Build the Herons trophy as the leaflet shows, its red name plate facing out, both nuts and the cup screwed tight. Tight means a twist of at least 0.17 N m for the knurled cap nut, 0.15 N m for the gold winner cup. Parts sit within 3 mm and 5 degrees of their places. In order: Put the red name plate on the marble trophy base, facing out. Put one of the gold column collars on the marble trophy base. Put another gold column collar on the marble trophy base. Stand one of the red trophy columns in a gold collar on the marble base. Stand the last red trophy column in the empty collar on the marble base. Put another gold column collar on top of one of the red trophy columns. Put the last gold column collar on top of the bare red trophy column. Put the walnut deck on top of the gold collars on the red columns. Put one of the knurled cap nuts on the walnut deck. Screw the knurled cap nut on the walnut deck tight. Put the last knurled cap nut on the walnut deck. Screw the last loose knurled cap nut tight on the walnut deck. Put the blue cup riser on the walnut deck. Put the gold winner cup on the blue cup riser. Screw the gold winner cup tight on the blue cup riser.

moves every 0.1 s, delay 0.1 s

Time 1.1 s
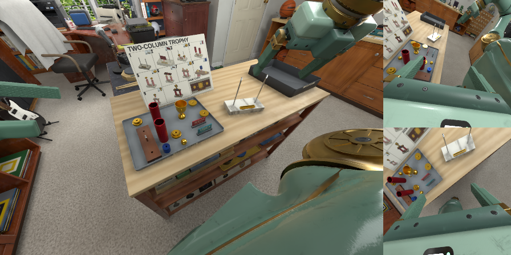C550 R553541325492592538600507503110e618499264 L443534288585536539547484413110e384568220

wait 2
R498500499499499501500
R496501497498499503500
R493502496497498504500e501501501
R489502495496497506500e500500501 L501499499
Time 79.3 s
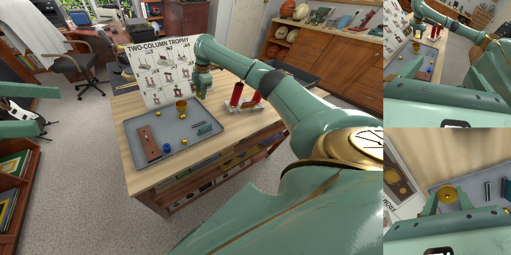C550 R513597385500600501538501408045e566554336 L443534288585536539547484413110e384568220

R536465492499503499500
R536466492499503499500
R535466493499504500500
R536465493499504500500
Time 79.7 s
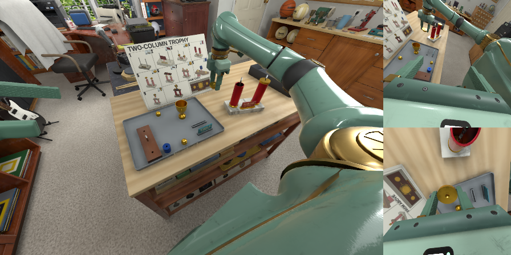C550 R528582382500600501533501406045e579545333 L443534288585536539547484413110e384568220

R536465493499503500500
R535466493500503500500
R532472493500504499500
R521489496e513489492
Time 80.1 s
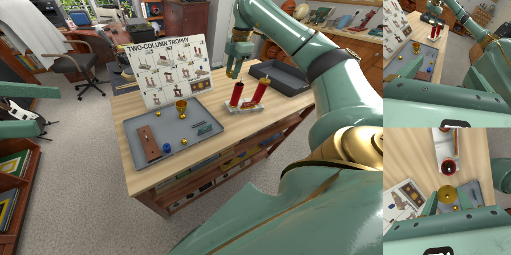C550 R543567379499600501528501404045e589538328 L443534288585536539547484413110e384568220

R509508499
R502510500
hold
hold
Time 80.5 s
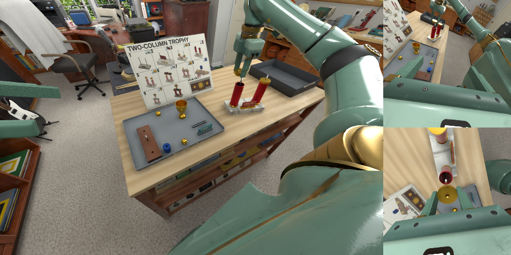C550 R549567378500600500526500403045e594536326 L443534288585536539547484413110e384568220

hold
hold
R510500501
R518501502
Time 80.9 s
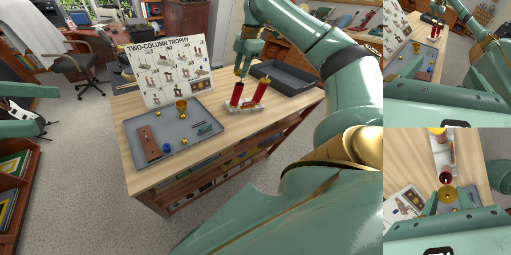C550 R549567378500600500526500403045e594536326 L443534288585536539547484413110e384568220

R514504502
R505507501
R501509500
R500508499
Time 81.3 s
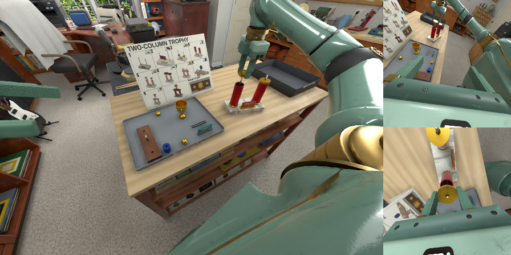C550 R554569379500600500526500403045e596537324 L443534288585536539547484413110e384568220

R500504499
hold
hold
R500510500
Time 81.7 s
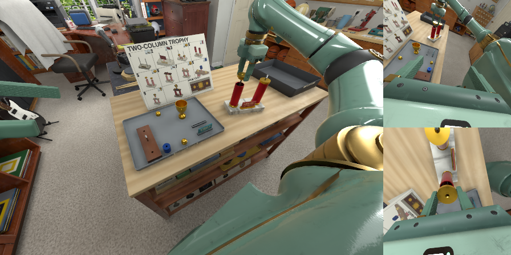C550 R554571379500600500526500403045e597538324 L443534288585536539547484413110e384568220

R501521500
R501521500
R500515499
R500508499
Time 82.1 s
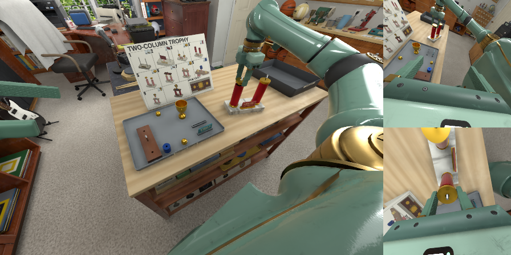C550 R554578379500600500526500403045e598540323 L443534288585536539547484413110e384568220

hold
hold
R501500500500500500514
hold
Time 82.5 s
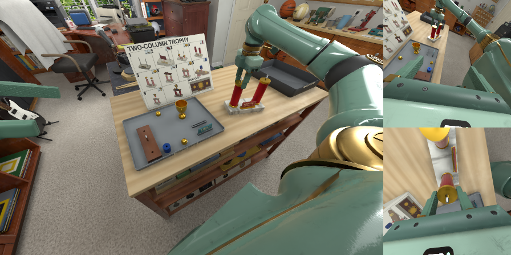C550 R554580379500600500526500403045e598540323 L443534288585536539547484413110e384568220

hold
R500500499
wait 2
R500486499500498500500
R497474497501495500504
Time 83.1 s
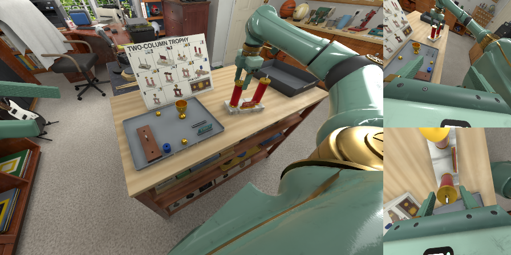C550 R554580379500600500526500403059e598540323 L443534288585536539547484413110e384568220

R486482487503489499500
R474497476503484498500
R469504470503482498500
R468505470504481499500
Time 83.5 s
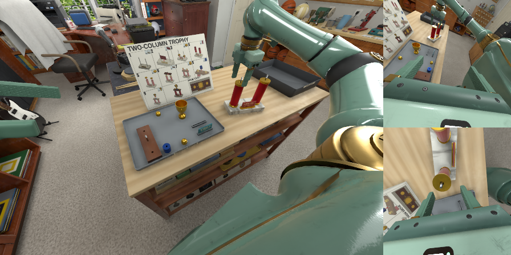C550 R548574373501600504541503409063e598539323 L443534288585536539547484413110e384568220

R468505470504481499500
R467506469503481498505
R466506469503481498500
R466506469503482499500
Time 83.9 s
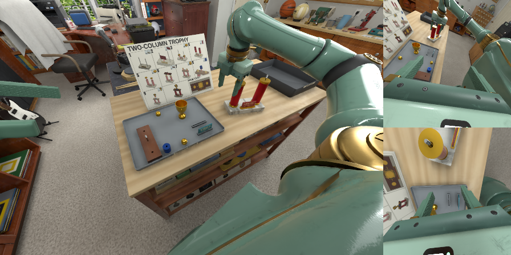C550 R534576360502599510565506424068e596540324 L443534288585536539547484413110e384568220

R467506469503482499500
R467507471503481499500
R465508473503481499500
R464509475504482498504
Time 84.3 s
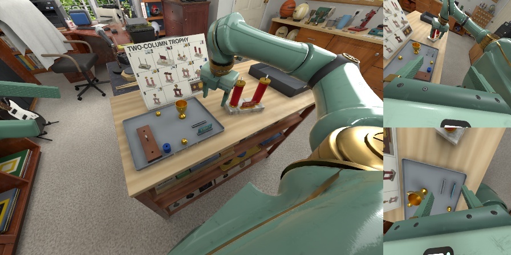C550 R519579347501599516584508446068e589542329 L443534288585536539547484413110e384568220

R463511477504482498500
R462512479503481499500
R462514482503481499500
R462515484504482499500
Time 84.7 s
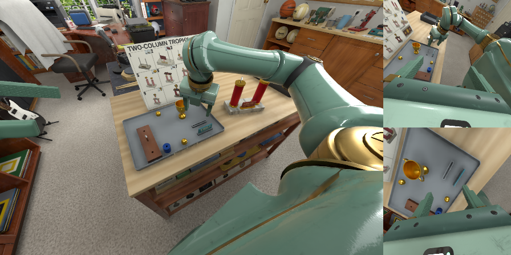C550 R503584337498598522596508473072e574545335 L443534288585536539547484413110e384568220

R460516485504482499500
R460516485504481499505
R460516485504481499500
R460517485504481499500
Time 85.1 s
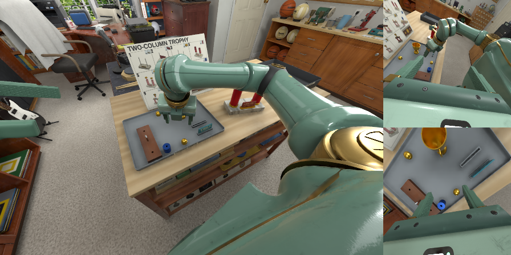C550 R485591330494596526600506501074e556552338 L443534288585536539547484413110e384568220

R460517485504482499500e462525492
R460516485504482499500
R461517486504481499500
R465518487504482499500
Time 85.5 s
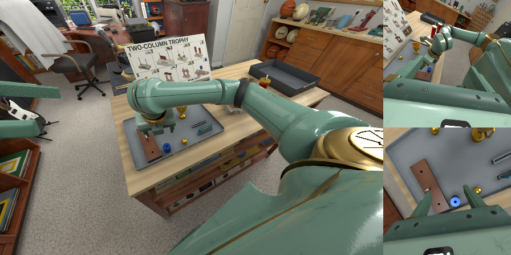C550 R467599323488595529596503530077e539562335 L443534288585536539547484413110e384568220

R477519493503487500500
R491518500502492500500
R499511502
R501503501
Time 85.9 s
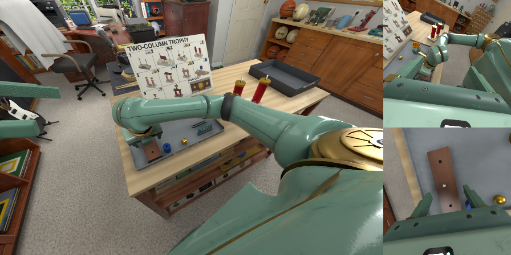C550 R456607320484594530587499549077e531571330 L443534288585536539547484413110e384568220

R501500500
hold
hold
hold
R499505501
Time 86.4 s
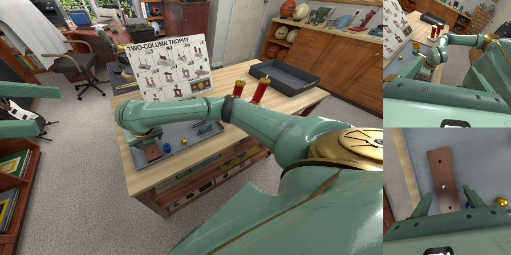C550 R457608320484594530587500549077e532572329 L443534288585536539547484413110e384568220

R497511501
R497512501
R499509501e501510495
R500505500
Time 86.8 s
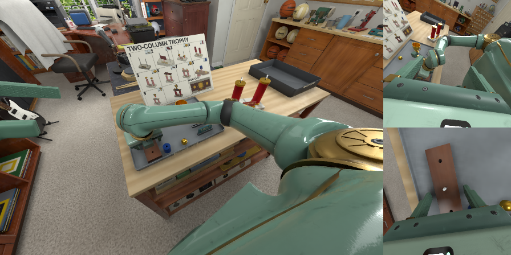C550 R456612321484594530587500549077e532574328 L443534288585536539547484413110e384568220

hold
R500500500
R500500500500500500460
R501500500500500500460
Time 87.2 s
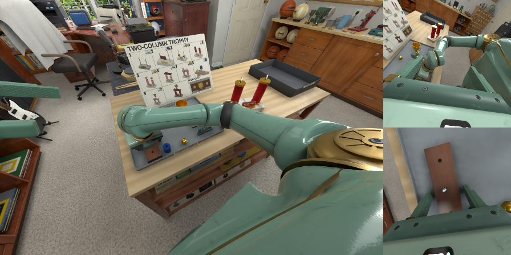C550 R455613321484594530587500549072e532576327 L443534288585536539547484413110e384568220

R501499499500500500460
R500499499500500500490
R500499500500500500490
R500499500500500500490
hold
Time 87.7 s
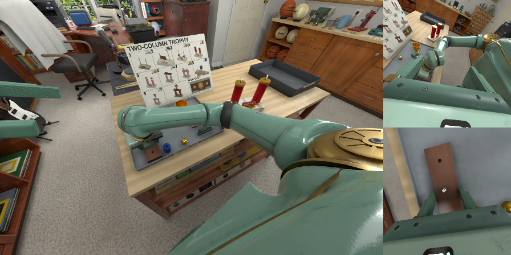C550 R455613321484594530587500549055e532576327 L443534288585536539547484413110e384568220

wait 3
R501485499500503500500
R501471500500507501500
R504462502500512500500
R510458506500516500500
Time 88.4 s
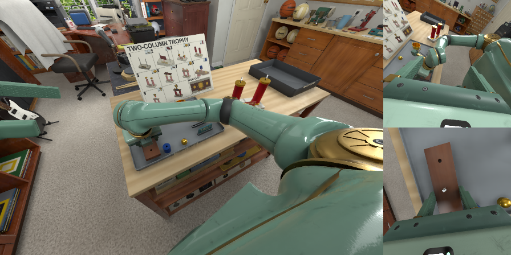C550 R456607321484594531590500544055e531571329 L443534288585536539547484413110e384568220

R520463514500518500500
R530472521500518499500
R536478526500518499500
R539480528500518500500e533478509
